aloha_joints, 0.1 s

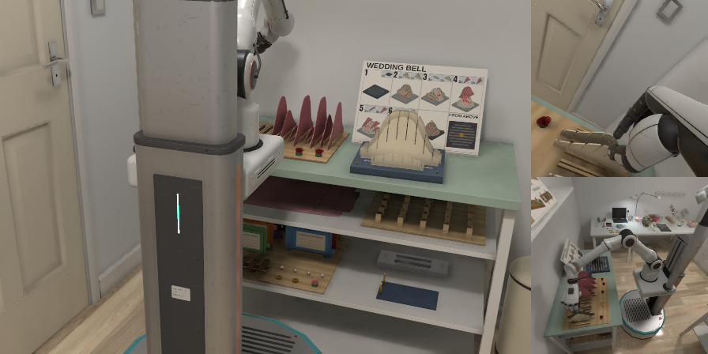R joints -7 41 80 30 69 -122, 685 230 915, 0 8 -100, 12 99 8, 1, tips 21 50 176, 23 83 179, 9 62 106, -14 57 93, -30 56 84. Torso joints 513. Base. Camera -1278 -541 1372, 89 29 -35, 32 -95 2
[-0.118, 0.716, 1.399, 0.524, 1.208, -2.124, 0.01, 0.021, 0.050, 0.176, 0.023, 0.083, 0.179, 0.009, 0.062, 0.106, -0.014, 0.057, 0.093, -0.030, 0.056, 0.084, 0.513, 0.000, 0.000, 0.000]

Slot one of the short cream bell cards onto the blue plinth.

[-0.117, 0.726, 1.405, 0.534, 1.197, -2.134, 0.01, 0.021, 0.050, 0.177, 0.022, 0.083, 0.179, 0.009, 0.062, 0.106, -0.014, 0.057, 0.093, -0.030, 0.056, 0.084, 0.513, 0.000, 0.000, 0.000]
